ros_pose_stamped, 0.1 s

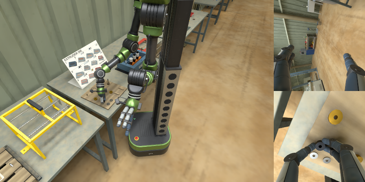R 430 136 880, 0 0 -100, 1 -100 0, 15, tips 0 -16 145, 12 15 146, -12 16 146. L 261 664 1246, 36 87 -34, -13 -32 -94, 126, tips 0 75 145, 12 -74 147, -12 -74 147. Base. Camera 252 1067 1846, -8 -73 -68, -100 10 1
right_pose: {position: {x: 0.4300, y: 0.1360, z: 0.8798}, orientation: {x: 1.000, y: 0.004, z: -0.002, w: 0.001}}
right_gripper: {position: 0.0150}
right_thumb: {thumb_x: 0.0000, thumb_y: -0.0165, thumb_z: 0.1446}
right_index: {index_x: 0.0115, index_y: 0.0153, index_z: 0.1463}
right_middle: {middle_x: -0.0115, middle_y: 0.0159, middle_z: 0.1461}
left_pose: {position: {x: 0.2605, y: 0.6644, z: 1.2457}, orientation: {x: -0.804, y: 0.158, z: -0.112, w: 0.563}}
left_gripper: {position: 0.1261}
left_thumb: {thumb_x: 0.0000, thumb_y: 0.0752, thumb_z: 0.1454}
left_index: {index_x: 0.0115, index_y: -0.0741, index_z: 0.1465}
left_middle: {middle_x: -0.0115, middle_y: -0.0741, middle_z: 0.1465}
base: {forward: 0.0000, left: 0.0000, turn_left: 0.000}

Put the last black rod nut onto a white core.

right_pose: {position: {x: 0.4276, y: 0.1175, z: 0.9049}, orientation: {x: 1.000, y: -0.018, z: -0.003, w: 0.001}}
right_gripper: {position: 0.0006}
right_thumb: {thumb_x: 0.0000, thumb_y: -0.0066, thumb_z: 0.1407}
right_index: {index_x: 0.0115, index_y: 0.0064, index_z: 0.1432}
right_middle: {middle_x: -0.0115, middle_y: 0.0065, middle_z: 0.1430}
left_pose: {position: {x: 0.2604, y: 0.6642, z: 1.2458}, orientation: {x: -0.803, y: 0.158, z: -0.112, w: 0.564}}
base: {forward: 0.0001, left: 0.0000, turn_left: 0.000}
